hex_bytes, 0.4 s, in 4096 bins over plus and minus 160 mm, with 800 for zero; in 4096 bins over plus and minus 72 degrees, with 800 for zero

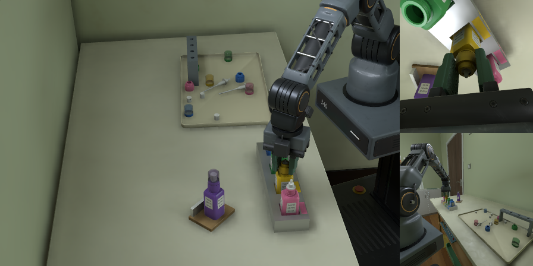R 171 975 1219, 0 100 0, 92 0 -39, 27. Base. Camera 1082, -2 58 81, 100 3 0

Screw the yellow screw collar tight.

800800800800800800965800800800
